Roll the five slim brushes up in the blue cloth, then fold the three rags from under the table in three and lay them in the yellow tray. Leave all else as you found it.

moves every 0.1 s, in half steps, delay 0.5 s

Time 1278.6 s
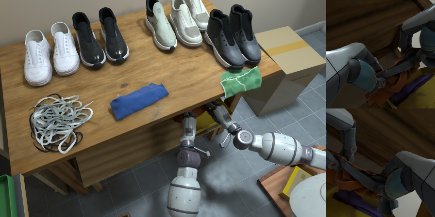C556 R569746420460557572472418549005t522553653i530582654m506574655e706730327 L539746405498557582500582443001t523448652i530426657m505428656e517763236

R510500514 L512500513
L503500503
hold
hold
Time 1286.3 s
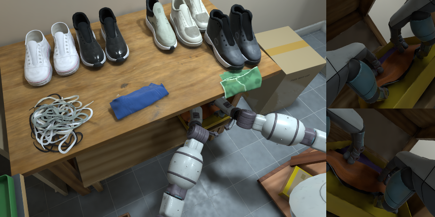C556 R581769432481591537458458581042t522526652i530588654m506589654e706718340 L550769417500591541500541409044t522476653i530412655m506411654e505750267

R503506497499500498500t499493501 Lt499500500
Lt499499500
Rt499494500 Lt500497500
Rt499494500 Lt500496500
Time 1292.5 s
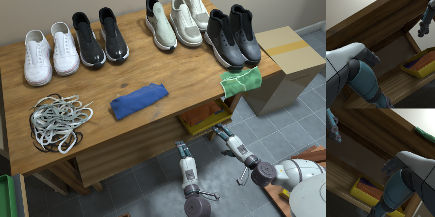C556 R576746369464570562465428561119t521486652i530630653m505630655e720730310 L526746346482570570518572433119t521514652i530371654m506370655e503755184

hold
hold
hold
hold
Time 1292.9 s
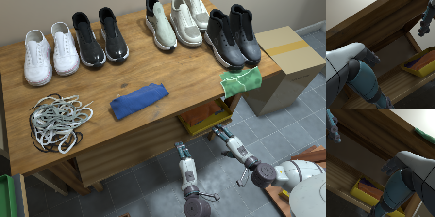C556 R575746368464570562465428560119t521486652i530630653m505630655e720730309 L526747345482570570518572433119t521514652i530371654m506370655e503754183

hold
hold
hold
hold
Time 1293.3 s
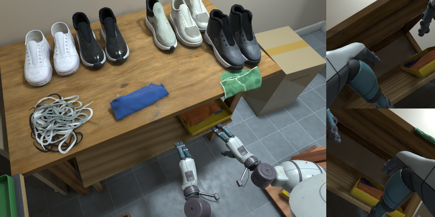C556 R575746368464570562465428560119t521486652i530630653m505630655e720730310 L526747345482570569518572433119t521514652i530371654m506370655e503754183

hold
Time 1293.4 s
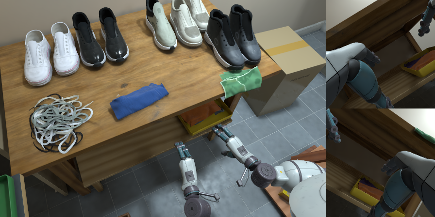C556 R575746368464570562465428560119t521486652i530630653m505630655e720730310 L526747345482570569518572433119t521514652i530371654m506370655e503754183

hold
hold
hold
hold
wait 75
done
